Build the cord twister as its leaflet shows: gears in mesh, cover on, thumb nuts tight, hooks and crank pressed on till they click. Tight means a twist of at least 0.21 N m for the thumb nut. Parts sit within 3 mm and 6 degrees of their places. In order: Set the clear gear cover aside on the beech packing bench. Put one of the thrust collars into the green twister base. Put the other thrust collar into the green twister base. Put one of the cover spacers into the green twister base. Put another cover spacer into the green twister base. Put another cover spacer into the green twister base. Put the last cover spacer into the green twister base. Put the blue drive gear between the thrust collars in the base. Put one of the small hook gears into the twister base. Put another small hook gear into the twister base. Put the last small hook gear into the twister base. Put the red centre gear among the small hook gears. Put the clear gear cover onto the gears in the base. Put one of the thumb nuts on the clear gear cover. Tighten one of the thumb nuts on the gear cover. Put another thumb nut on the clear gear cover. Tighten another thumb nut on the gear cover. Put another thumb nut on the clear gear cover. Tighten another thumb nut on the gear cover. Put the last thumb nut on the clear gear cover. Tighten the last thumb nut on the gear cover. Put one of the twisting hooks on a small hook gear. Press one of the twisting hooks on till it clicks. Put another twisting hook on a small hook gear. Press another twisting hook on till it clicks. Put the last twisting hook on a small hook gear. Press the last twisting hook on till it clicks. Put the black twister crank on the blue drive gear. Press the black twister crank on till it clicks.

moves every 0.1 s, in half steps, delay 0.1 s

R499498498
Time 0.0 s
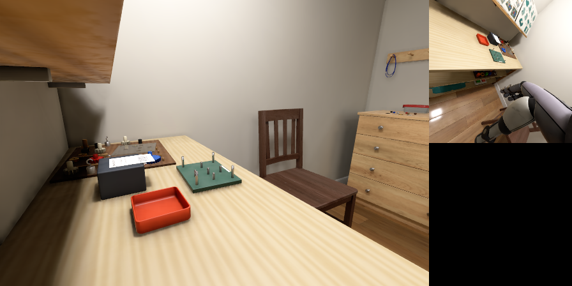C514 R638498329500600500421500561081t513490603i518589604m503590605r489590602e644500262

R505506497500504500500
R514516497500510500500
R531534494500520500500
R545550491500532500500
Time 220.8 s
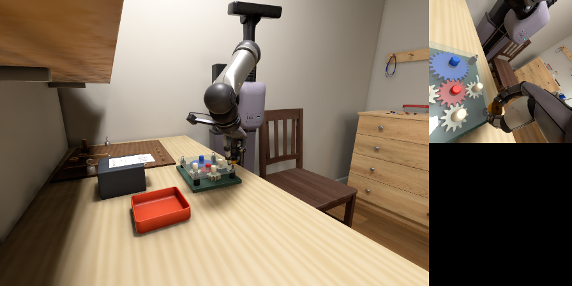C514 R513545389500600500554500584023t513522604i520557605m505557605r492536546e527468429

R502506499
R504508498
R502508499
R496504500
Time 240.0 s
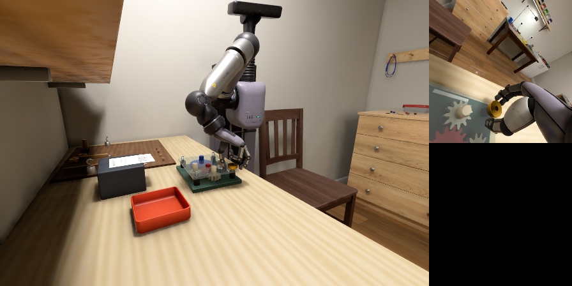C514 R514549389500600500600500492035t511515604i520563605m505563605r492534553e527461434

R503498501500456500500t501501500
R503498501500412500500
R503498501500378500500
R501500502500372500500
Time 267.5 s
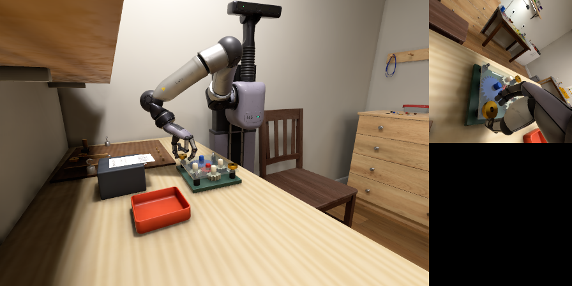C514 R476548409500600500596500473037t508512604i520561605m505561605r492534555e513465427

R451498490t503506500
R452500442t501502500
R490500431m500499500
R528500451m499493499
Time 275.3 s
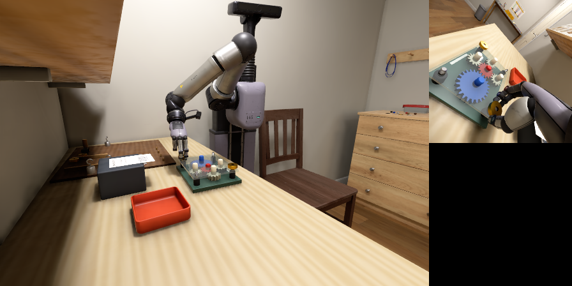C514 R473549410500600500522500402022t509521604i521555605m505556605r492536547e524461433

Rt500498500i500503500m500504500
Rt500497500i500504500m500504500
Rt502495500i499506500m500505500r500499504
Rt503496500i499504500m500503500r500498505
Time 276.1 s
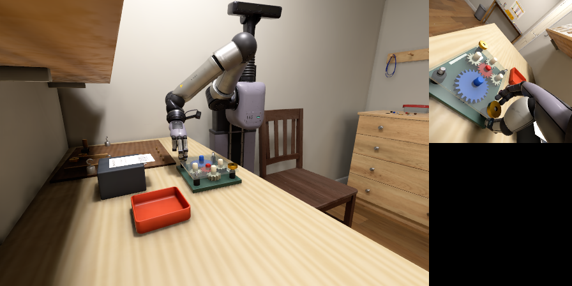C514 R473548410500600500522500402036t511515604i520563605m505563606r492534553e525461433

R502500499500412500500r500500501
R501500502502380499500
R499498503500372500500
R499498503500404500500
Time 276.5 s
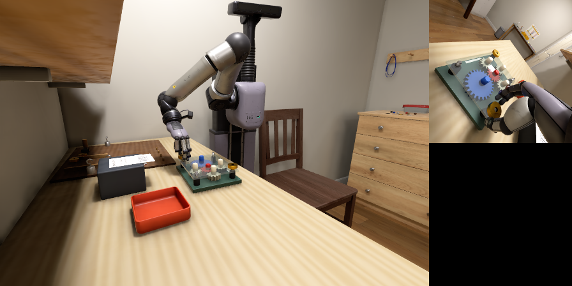C514 R474549410500600500557500418035t512515604i520563605m505563606r492534555e517462430

R499496503500446500500
R501498502
Rt500504500i500496500m500495500
Rt500505500i500495500
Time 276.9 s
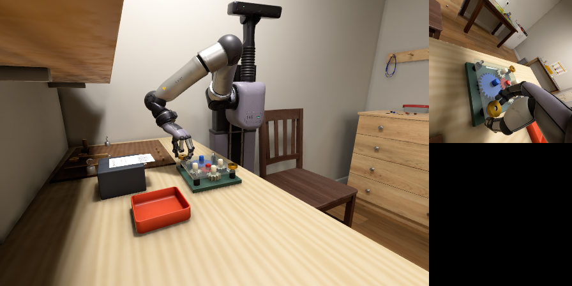C514 R473549410500600500586500448035t512516604i520563605m505563606r492534555e512464427

Rm500494500
R501498502t500504500i500496500m500494500
Rt500499500i500496500m500494500
Rt500501500i500499500m500498499
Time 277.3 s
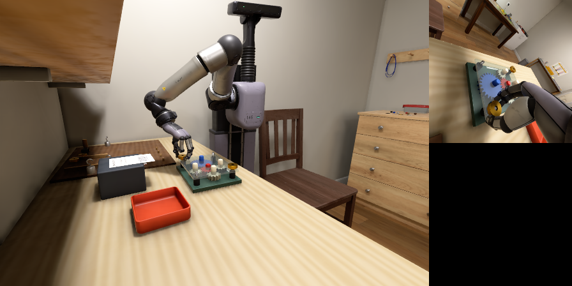C514 R473549410500600500586500449025t512519605i520558605m505557606r492534555e512464427

Rt501511497i499496499m500494497
Rt502523493i499492497m500490495r500500498
R501498502500504500500t503529489i498487496m499486494
R503498501500530500500t503527490r500500497
R503498501500558500500t501519494i499491498m500489496
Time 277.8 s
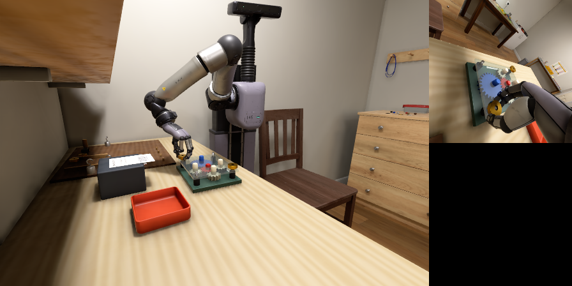C514 R473549410500600500585500447022t513522604i520557605m505556605r492534553e512464427

R503498501500582500500m500490497r500500498
R503498501500592500500t504520494m500490496r500500498
R500498500498594501500t507523493i498490497m500488495r500500498
R501498502500590500500t509526491i497489496m500486494r500500498
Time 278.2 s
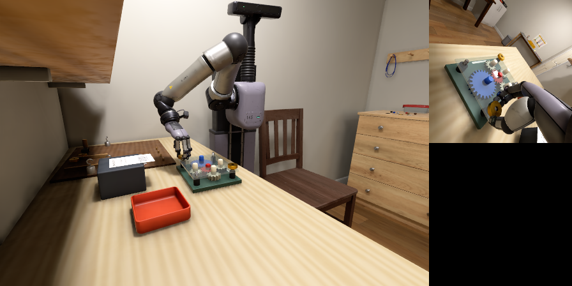C514 R473549410500600500555500416021t507522604i521556605m505556605r492534551e517462429

R504496503500566500500t511526490i497488496r500501498
R505496504
Rt515525491i498487496r500501499
hold
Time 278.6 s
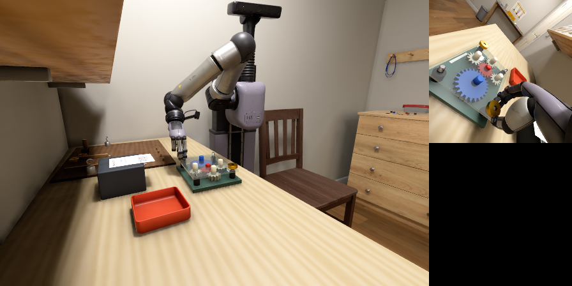C514 R473549410500600500523500403018t505524603i520556605m506554605r492535548e524461432

hold
R507498505500500500500t516525490r500501499
hold
Rt517525490i497486495
hold
R509496504t509513497i498493498m499494498
Rt499500500i501500500m500501500
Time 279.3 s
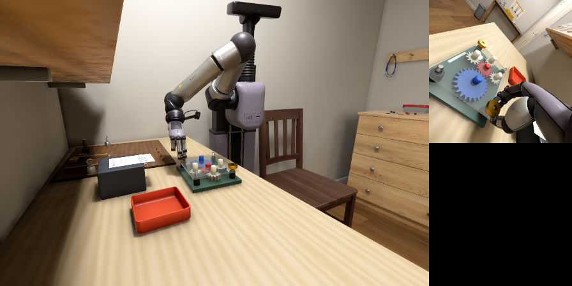C514 R472549410500600500522500402018t506524603i520556605m506553605r492536547e524461433

R509494504t499499500i501501500m500502500
R506492503t501498500i500503500m501503500
R504484503t502497500i500504500m501503500
R503468501t504493500i500507500m500507499r500499502
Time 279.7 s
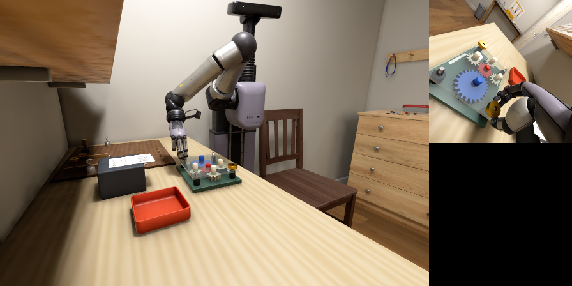C514 R473548410500600500521500402023t504522603i521558605m506557605r492536547e525461433

R491450505500502500500t505491500i500508500m499508499r500499504
R473434510500508500500t505493501i499504500m499507500r500498505
R444440519500516500500t504497501r500499505
R412464527500526500500t503499501i499500500r500499504
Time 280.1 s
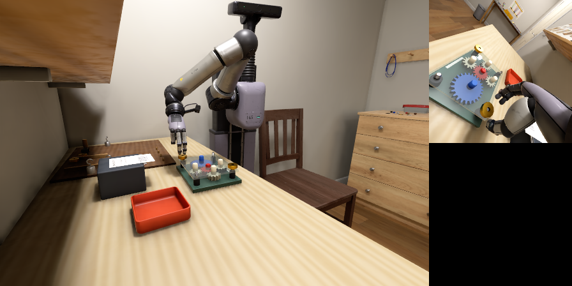C514 R472541411500600500520500402040t509513604i521566605m506565605r492534551e526458436

R387490534500534500500
R372508538500538500500e402508467
R369516539501540502500
R368518542501540502500
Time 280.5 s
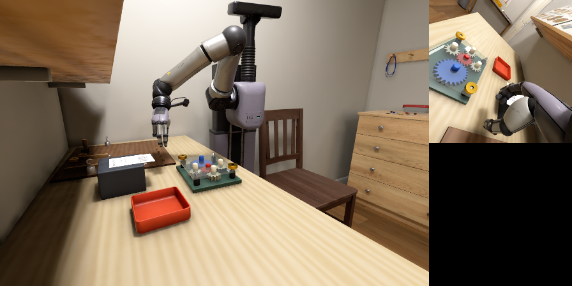C514 R455538415501600500504500400041t512512605i520566605m506566605r492533555e514456434

R368518542501540502500r500500501
R368518542501540502500
R366520543501540502500
R366520543499540503500
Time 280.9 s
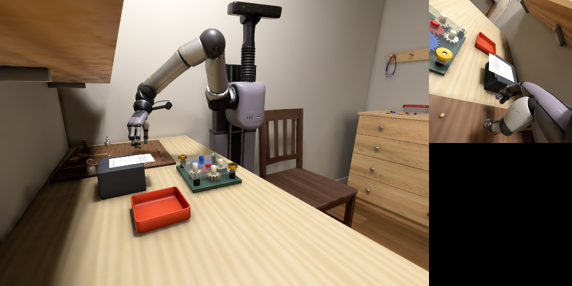C514 R433541422501600500481500402041t512512605i520566605m506566605r492533555e496459431

R367520540498540501500
R367518540499542503500
R367518540501542502500
R367518540501542502500
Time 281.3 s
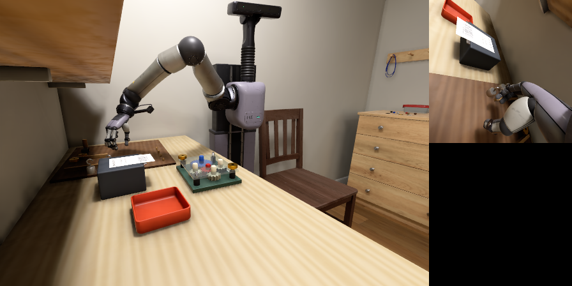C514 R411544428501600500460500409041t512512605i520566605m506566605r492533556e479465431

R367518540498540501500
R367518540499540503500
R371518539499540503500
R379516534499538503500
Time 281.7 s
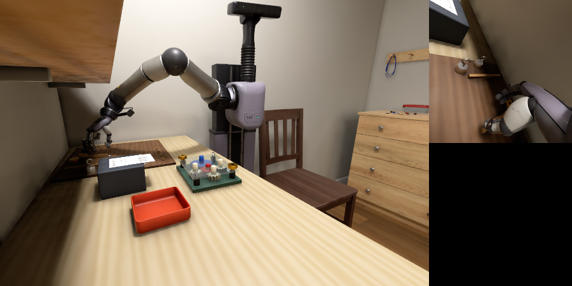C514 R389548435501600500440501420041t512512605i520566605m506566605r492533556e465473435

R398512530499532503500
R426506522499524503500
R455504513
R478502505
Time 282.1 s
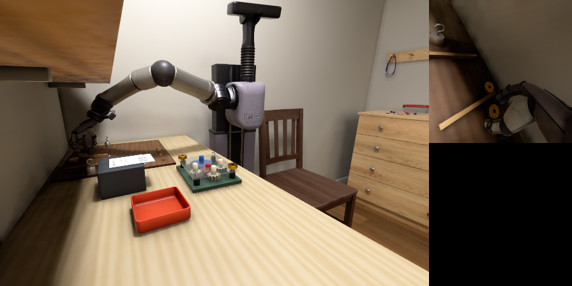C514 R371550440501600500426501433041t512512605i520566605m506566605r492533556e454482440

hold
R497498499500502500500
hold
hold
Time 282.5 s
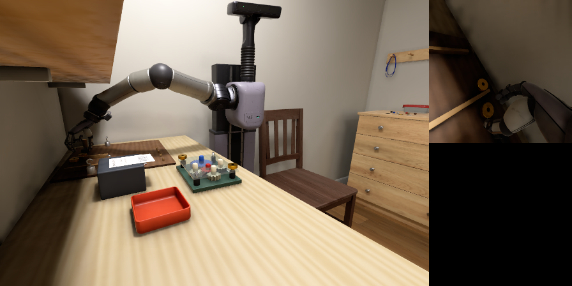C514 R368551441500600500424500435041t512512605i520566605m506566605r492533556e452483442

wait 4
R504498498
hold
hold
R502498499
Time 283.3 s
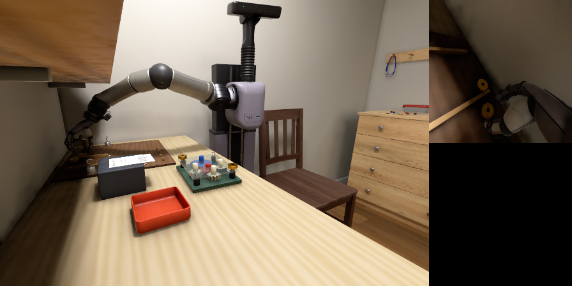C514 R368551441500600500423500436041t512512605i520566605m506566605r492533556e452483442

hold
hold
R504512498
R504524495t501503500i500498500m500497500
R504532495t501505500m500498500r500500499
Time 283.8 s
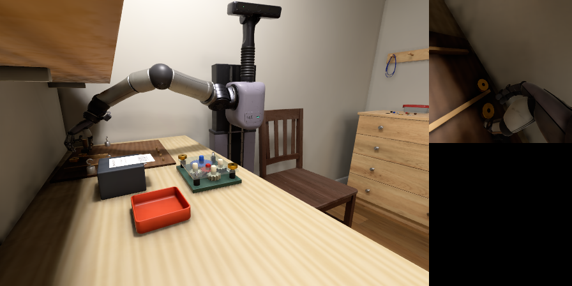C514 R368552441500600500424500436041t512512605i520566605m506566605r492533556e452483441

R504532498t500502500m500498500r500501500
R502522499t500505499i500497500m500498500r500500499
Rt500499500i500499500m500499500r500500501
R502502499t500499500
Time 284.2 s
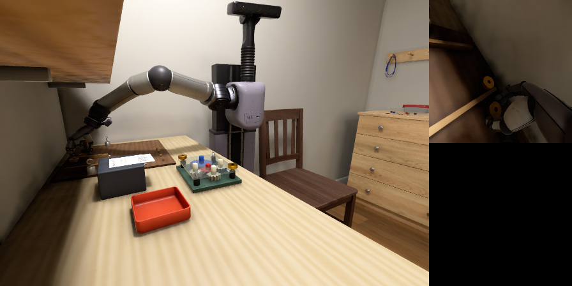C514 R368557440500600500423500436033t513517604i520563605m506563605r492534555e451485442

Rt500503500i500496500m500496500
hold
Rt500504500i500495500m500496500
Rt500504500i500495500m500496500r500500499
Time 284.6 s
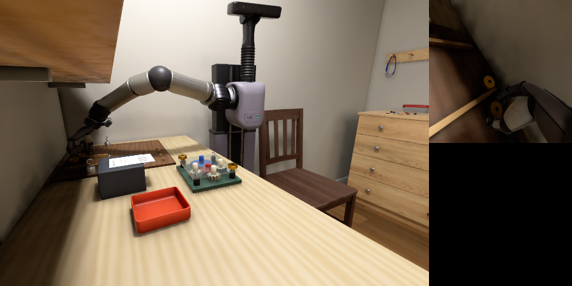C514 R368557440500600500423500436028t513519604i520559605m505560605r492534556e451485442

Rt500501500i500495500m500496500
Ri500499500m499500500
Rt500507498i499498499m500498499
Rt501515496i499495498m500496498r500500498
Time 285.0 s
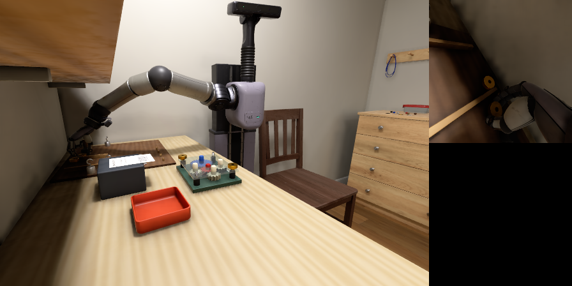C514 R368557440500600500423500436026t513519605i520557606m505558605r492534555e451485442

Rt502518495i499492498m500493497
R503498501t502516496m500492497r500500497
Ri499491498
Rt501515496r500500498
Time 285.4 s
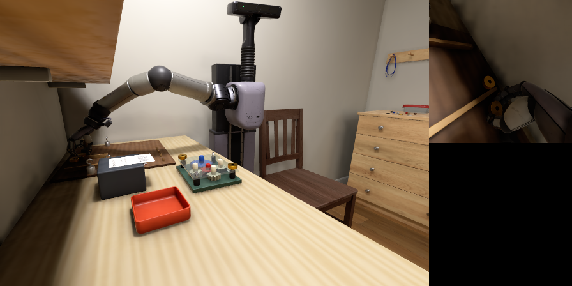C514 R368557440500600500423500436023t513522604i520557605m505558605r492534552e451485442

Rr500500498
hold
Rr500500498
R502488499
R502472499r500501498
R508460498500498500500
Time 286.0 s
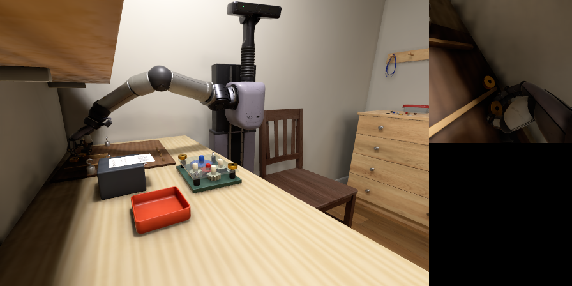C514 R368557440500600500423500436023t513522604i520557605m505557605r492534549e451485442

R518460495500494500500
R537468489500484500500r499501499
R564478479500472500500e532464483
R587486471500462500500e541456480
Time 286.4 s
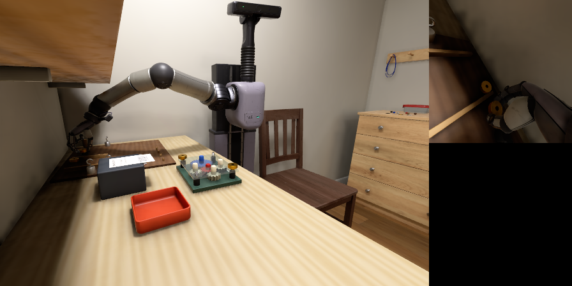C514 R370551439500600500426500433023t513522604i520557605m505557605r492535548e454482440

R603490467500456500500
R605490468500452500500
R601492472500450500500
R591492478500450500500
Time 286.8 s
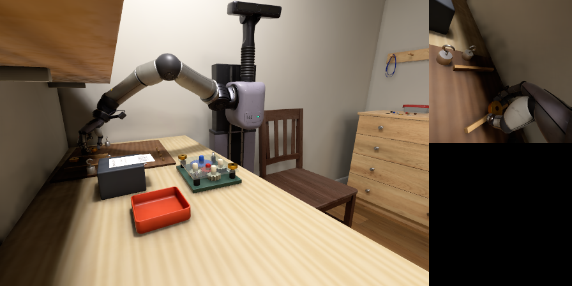C514 R385549434500600500443500418023t513522604i520557605m505557605r491535547e461475437

R581492486500450500500
R574492489499448498500
R571492493499448498500
R570492494499450498500
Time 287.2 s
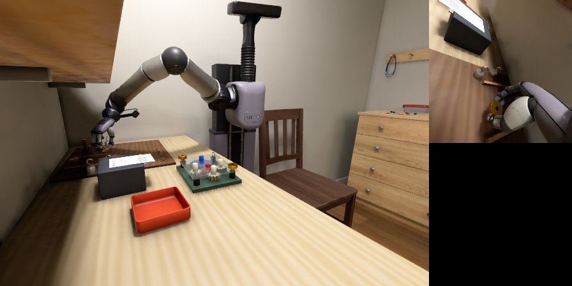C514 R399548431499600500468500405023t513522604i520557605m505557605r491535547e467471435

R570492494502450499500
R570494494502450499500
R569492492500450500500
R570494494499450498500
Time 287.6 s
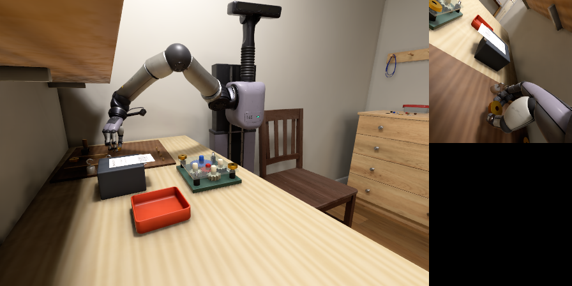C514 R410547430499600500497500400023t513522604i520557605m505557605r491535547e470469434

R569492492499450498500e520484498
R568492495500450500500e522484499
R567492493500450500500
R568492495500450500500
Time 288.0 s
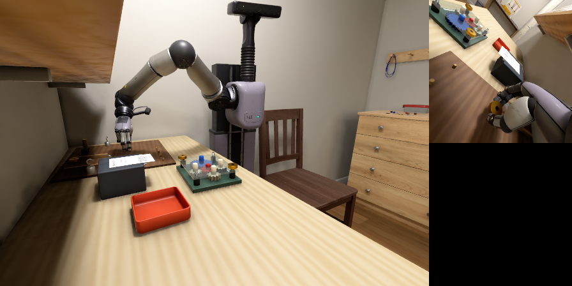C514 R421546429500600500525500403023t513522604i520557605m505557605r491535547e474466433

R570492494502450499500
R570492494502450499500
R570492494502450499500
R568492495500450500500
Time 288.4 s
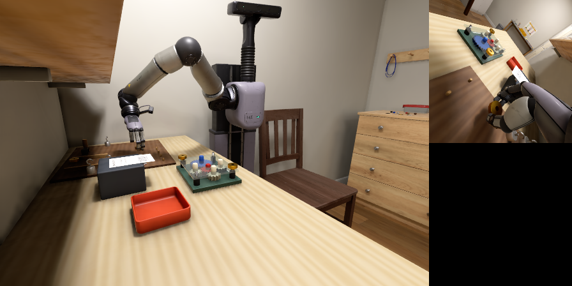C514 R432545428500600500551500414023t513522604i520557605m505557605r491535547e479464432

R568494495500450500500
R568492495499450498500
R570494494499450498500
R569492492500450500500
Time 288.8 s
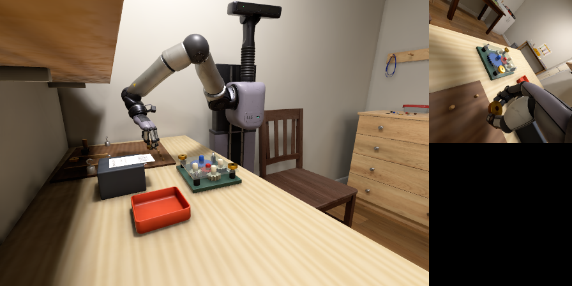C514 R443545427499600500573500432023t513522604i520557605m505557605r491535547e486462431

R570492494500450500500
R568492495502450499500
R568492495502450499500
R568494495500450500500
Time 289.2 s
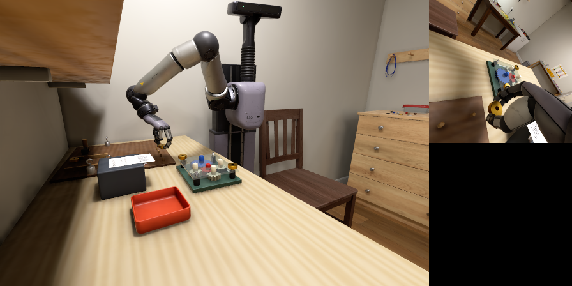C514 R454544426500600500589500455023t513522604i520557605m505557605r491535547e494461430

R568492495500450500500
R568492495500450500500
R570492494500450500500
R570494494500450500500e554490512
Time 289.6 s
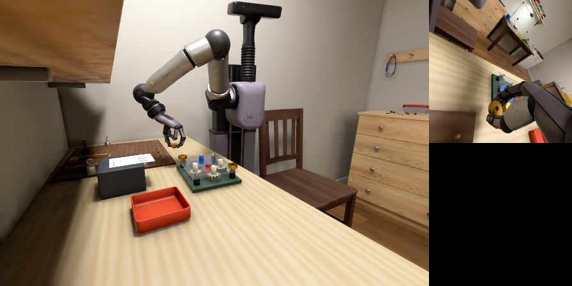C514 R465543425499600500598500482023t513522604i520557605m505557605r491535547e504460430

R568492495500450500500
R568492495502450499500
R568492495502450499500
R568494495500450500500
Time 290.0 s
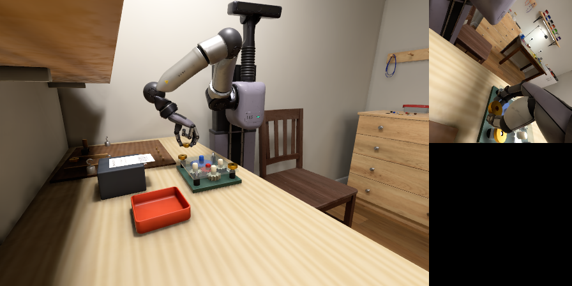C514 R476542424499600500599501511023t513522604i520557605m505557605r491535547e513458432

R568494495499450498500
R568496495499450498500
R569496497500450500500
R567498498500452500500
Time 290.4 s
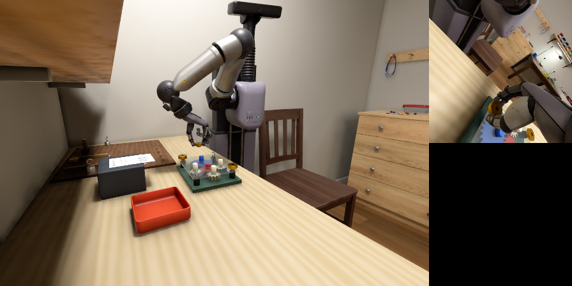C514 R487541422500600500592500539023t513522604i520557605m505557605r491535547e523458435

R563500498500456500500m499493498r500501499e536490528
R547506499500466500500e517488523
R529514498500478500500e503492510
R513518500
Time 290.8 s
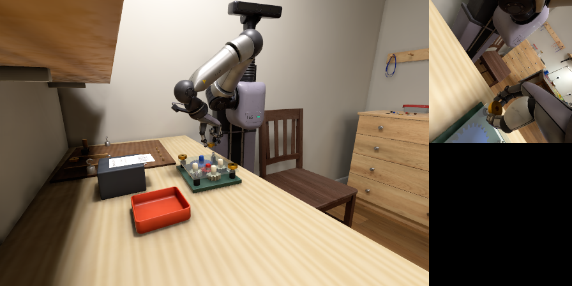C514 R497541422500600500580500561023t513522604i520557605m505557605r491536547e531457439

R507514501
R505510502
hold
hold
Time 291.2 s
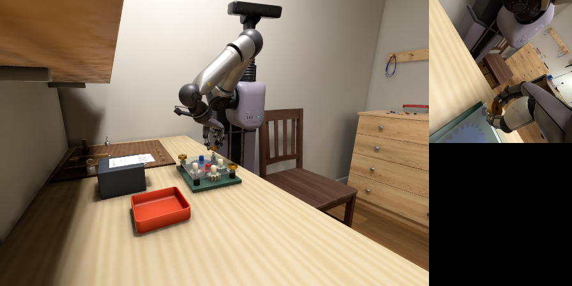C514 R499544422500600500577500564023t513522604i520557605m504557605r491536546e531457439

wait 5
R502500504
hold
hold
R501498502t500515496m501494498
hold
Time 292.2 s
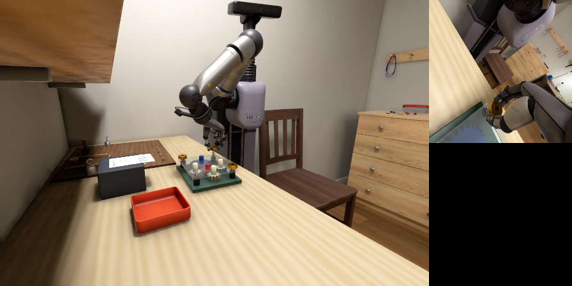C514 R499544422500600500577500564023t513522604i520557605m504557605r491536546e531457439

hold
R498500501
R498504501
R499508498
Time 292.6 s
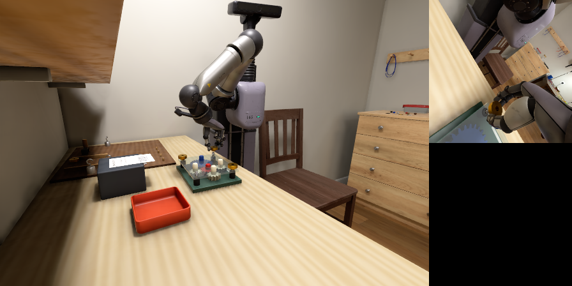C514 R499544422500600500577500564023t512522604i520557605m506557605r491536546e531457439

R501510497
R499508498
R496504500
R496502505
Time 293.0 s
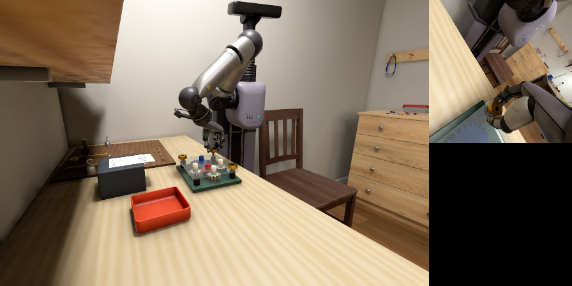C514 R499546421500600500577500564023t512522604i520557605m506557605r491536546e530458438

R498502508
R502502508
R507502505
R509502500
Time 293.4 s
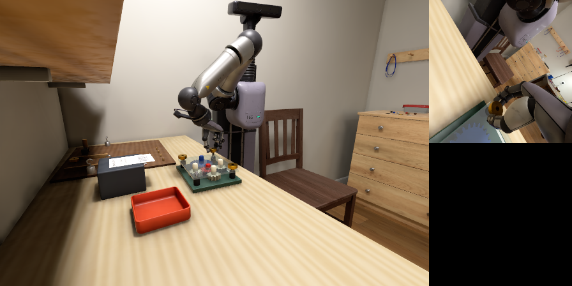C514 R498546422500600500577500564023t512521604i520556605m506557605r491536546e530458438

R506502494t503515496i498491497
R501504497
R498506501500504500500
R496506502500526500500
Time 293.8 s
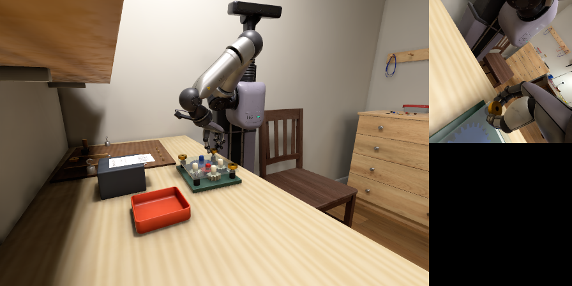C514 R499547422500600500577500564023t513521604i520557605m506557605r491536546e530458438

R498502501500554500500
R498500501500574500500
R498500501500580500500
R498500501500560500500
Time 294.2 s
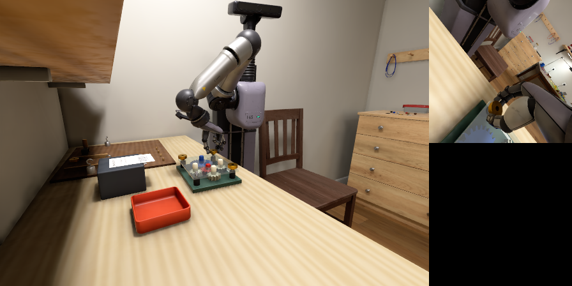C514 R499548422500600500589500545023t513522604i520557605m506558605r491536546e528458437

hold
hold
hold
R500500500498502501500
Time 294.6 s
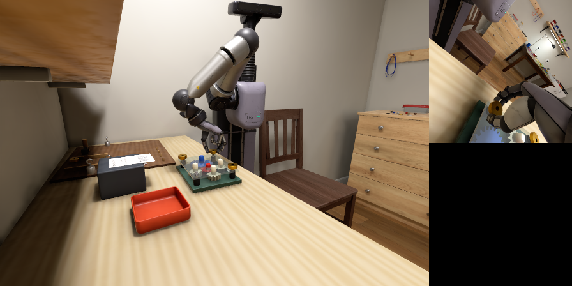C514 R499548422500600501598500521023t513522604i520557605m506558605r491536546e527457437

hold
hold
hold
Rt501507498i499495499m500496499
Rt499500500i500499500m500499500
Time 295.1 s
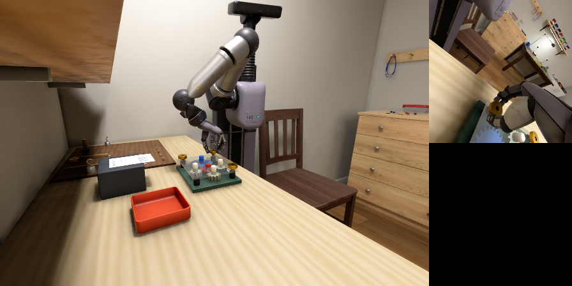C514 R499548422500600500598500520024t513521604i520558605m506558605r491536546e527457438

Rt500499500i500501500m500502500
Rt500497500i500503500m500503500
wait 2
R510500493500492500500
R529500478500480500500
